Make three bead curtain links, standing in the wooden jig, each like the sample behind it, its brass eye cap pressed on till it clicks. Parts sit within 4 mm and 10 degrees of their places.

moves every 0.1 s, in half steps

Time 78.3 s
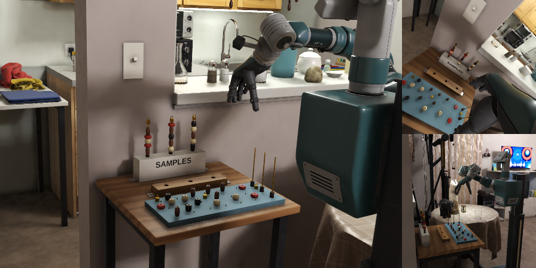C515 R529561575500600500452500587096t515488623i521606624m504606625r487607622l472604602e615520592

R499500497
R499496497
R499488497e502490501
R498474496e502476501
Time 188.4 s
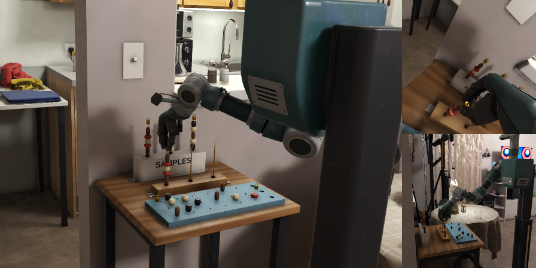C515 R478601598498600504450496587005t515536624i524556625m507557625r490540564l479539558e570575555

Rt500504499r500500497l501500497
Rr500501498
Rl500501498
hold
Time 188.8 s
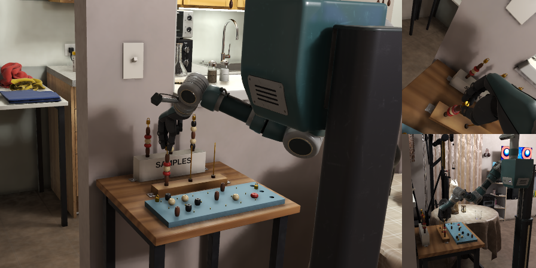C515 R478601598498600504450496587005t515536624i524556625m507557625r490541562l479540555e570575555

R500498497
R500494497r499501499
R500488497
hold
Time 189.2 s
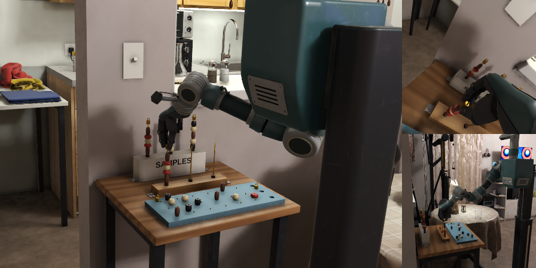C515 R478599598498600504450496587005t515536624i524556625m507557625r490542561l479540555e569575555

hold
hold
hold
R500504497
R500508497
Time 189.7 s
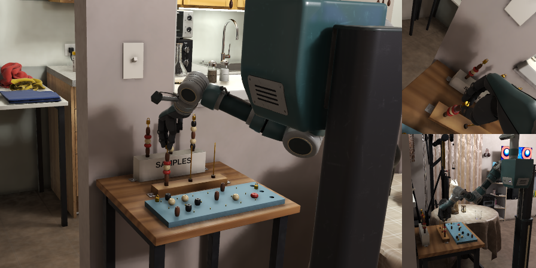C515 R478600598498600504450496587005t515536624i524556625m507557625r490542561l479540555e569575555

R500508497
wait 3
Rt500502500i499499500
Rt500501500i500499500m500499500
Rt500499500i500501500m500501500
Rt500498500i500502500m500502500
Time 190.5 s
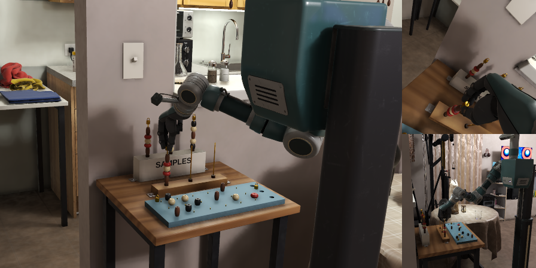C515 R478601598498600504450496587006t515535625i524556625m507557625r490542561l479540555e570575555

Rt500498500i500503500m500503500
Rt500497500i500503500m500503500
Rt500492500i500509500m500508500r500500502l500500502
Ri500509500m500508500r500499503
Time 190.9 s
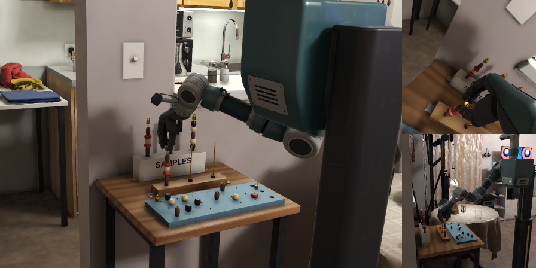C515 R478601598498600504450496587015t514531625i524561625m507562625r490541561l479540555e570576555

Ri500507500r500499503
Rt501498500r500499503l500500502
hold
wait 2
Rl501499501
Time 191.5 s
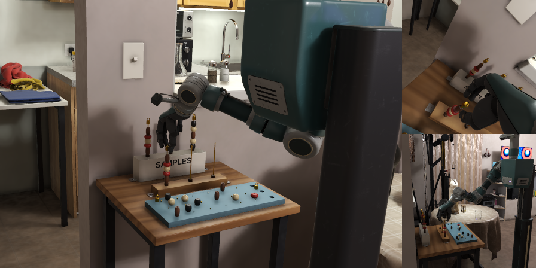C515 R478601598498600504450496587027t515526625i524568625m507568625r490540566l478540558e570576555

R501488496
R503470490
R509462480
R518470464500504500500
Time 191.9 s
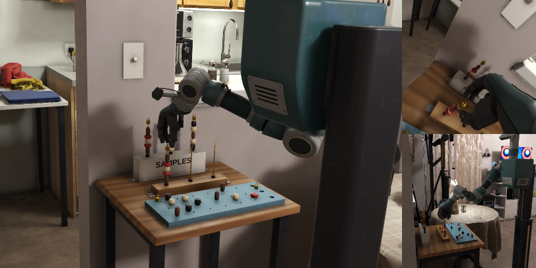C515 R479596597497600504450495586027t515526625i524568625m507568625r490540566l479539559e570575555

R522484459500514500500
R517498466501524498500
R514512470501532498500
R512526472500536500500
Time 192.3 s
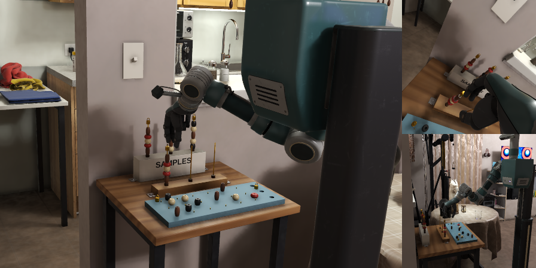C515 R483595589498600505465495593027t515526625i524568625m507568625r490540566l479539559e570579550

R515536472498538499500e489516470
R518546468498538499500
R520552465501538498500
R519556462501536498500
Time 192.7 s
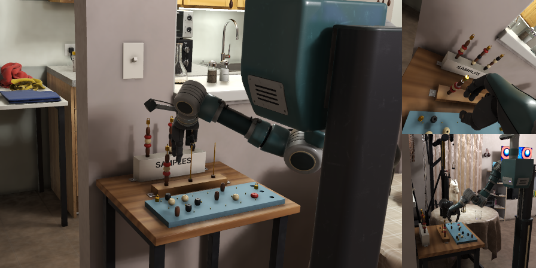C515 R487604583499600504493496600027t515526625i524568625m507568625r490540566l479539559e568583542

R520558465500536500500
R520562465500538500500
R518558468500534500500
R514552473501526498500
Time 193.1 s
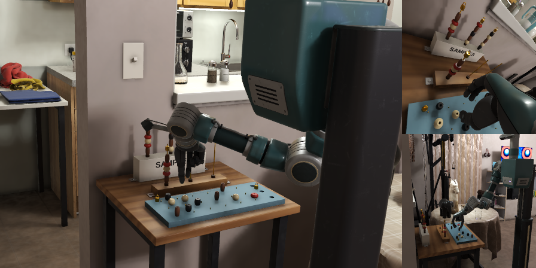C515 R491617576500600504520496598027t515526625i524568625m507568625r490540566l479539559e567587532

R510536483501516498500e498504486
hold
R501502498
hold
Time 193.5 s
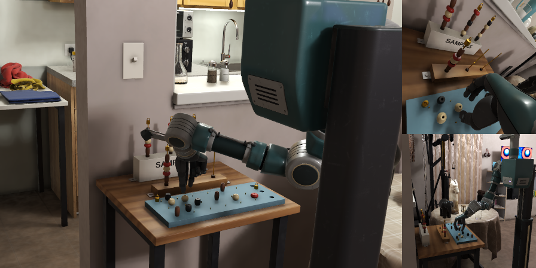C515 R492622574501600505527495596027t515526625i524568625m507568625r490540566l479539559e567588530

hold
R498512499
R498526499
R500532497
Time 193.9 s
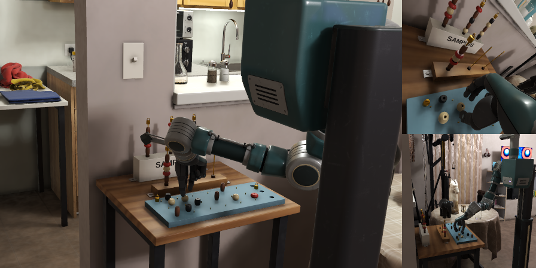C515 R492626575501600505526495596027t515526625i524568625m507568625r490540566l479539559e567588530

R500532497
R501526498
R501518498499500502500
R501510498
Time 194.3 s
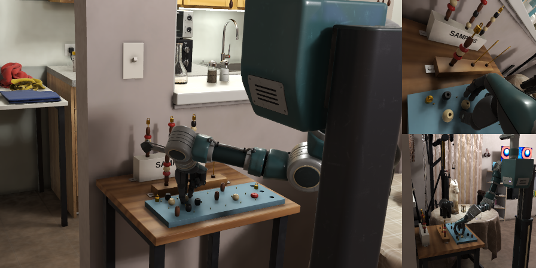C515 R492631574501600504526496596027t515526625i524568625m507568625r490540566l479539559e567589529

R498504499500500500500
hold
Rt500499500
Rt500503500i500497500m500497500
Rt500505500i500495500m500495500
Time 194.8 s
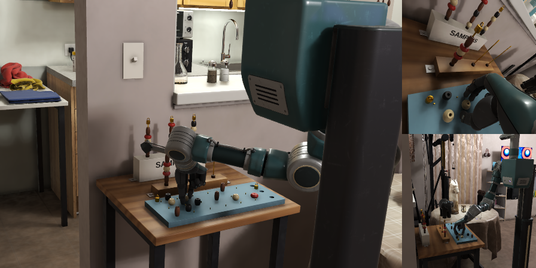C515 R492631575501600504526496596026t514526624i524567625m507567625r490540566l479539559e567589529

Ri500495500m500495500
Rt501506500i500495500m500495500
R501500498t501506500i500495500m500495500
Rt501506500i500494500m500495500
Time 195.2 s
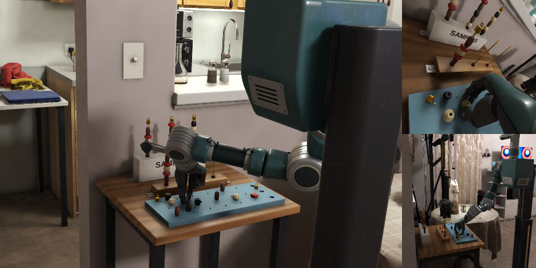C515 R492631574501600504526496596015t515530625i524561626m507561626r490540566l479539559e567589529

Rt500501500i499499500
Rt501506498i499498499m499498499
Rt501508497i499497498m499498498r500500497l500500498
R500492497t501510498i499496499m500497499
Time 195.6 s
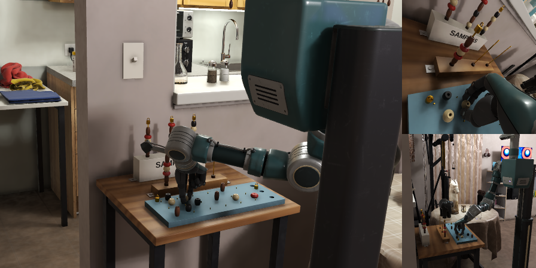C515 R492631574501600504526496596013t515531625i524560625m506559625r490540565l479539559e567589529

R500480497t500508498r500500497l501500497
R499460502500498500500i499495499m500496499r500500497
R501446508500492500500l500501498
R503442520500482500500
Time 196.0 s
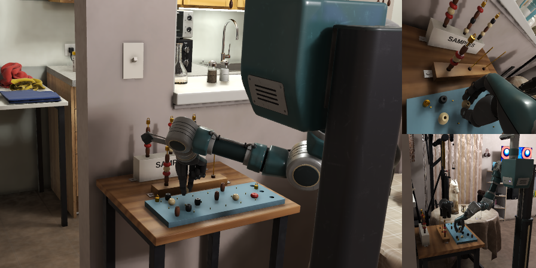C515 R492623576501600504524496597012t515532625i524560626m506559626r490540561l479540555e567588530

R507446532501474498500m500496498r500501498l500501498e525488545
R507448539500468500500
R505452541500466500500
R505454541500466500500
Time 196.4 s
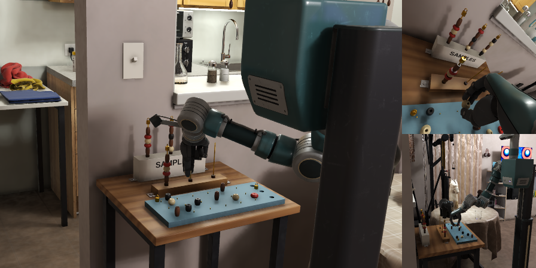C515 R494612584500600504502496600012t515532625i524560626m506559626r490541560l478541554e573585540

R507454539500466500500
R507454539502466501500
R507454539502468501500
R505454541500468500500
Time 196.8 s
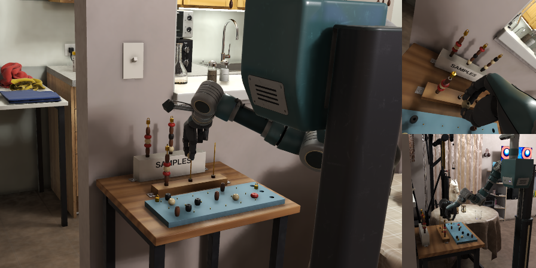C515 R495603593499600504477496597012t515532625i524560626m506559626r490541560l478541554e580581548

R507454542500466500500
R506456546502468501500
R504460550500470503500
R500474544499480502500
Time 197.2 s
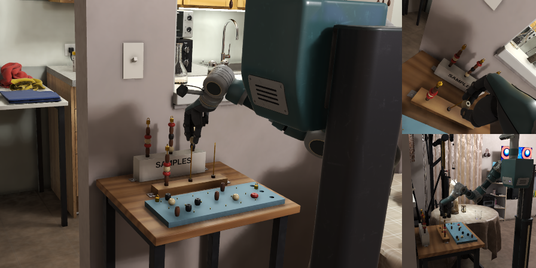C515 R497594603498600504454496589012t515532625i524560626m506559626r490541560l478541554e585575557

R496486537500490500500e501478526
R496496519
hold
hold
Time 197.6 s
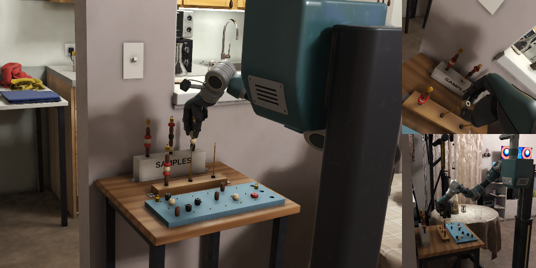C515 R496593609498600504450496586012t515532625i524560626m506559626r490541560l478541554e585572560

R500498497
R500500497
R498512496
R496522495
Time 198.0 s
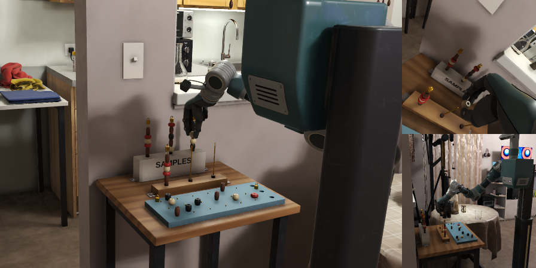C515 R496594609498600504450496587012t515532625i524560626m506559626r490541560l478541554e585573560

R496526495
R498524496
R500520500t499508498r500501499
R500516503
